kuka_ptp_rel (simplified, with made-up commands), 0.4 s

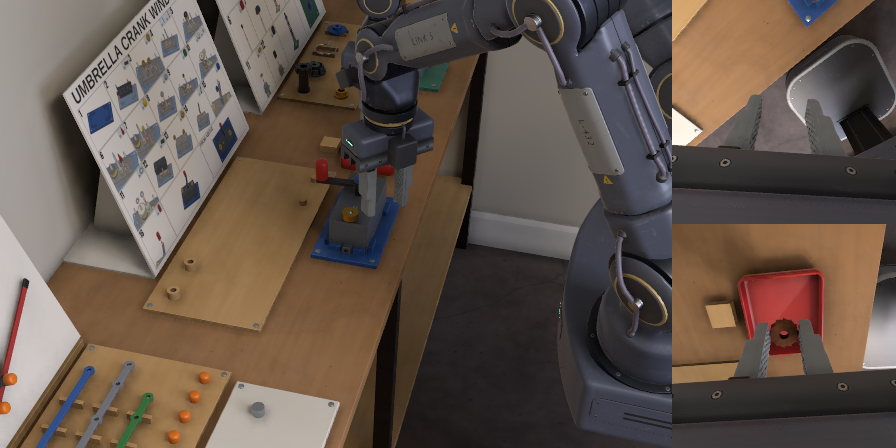R joints 14 42 4 84 -29 53 -85, 532 -311 68, 0 0 -100, -100 -3 0, 26. L joints -32 33 -6 101 -17 57 -5, 425 45 164, 0 0 -100, -68 -73 0, 40. Torso joints 464. Base. Camera 147 1218 1010, 23 -77 -59, -96 -29 1

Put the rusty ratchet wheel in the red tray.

R: PTP_REL {A1 0.18, A2 1.23, A3 0.03, A4 -0.30, A5 0.10, A6 -0.51, A7 0.09}
R: GRIP(16.7)
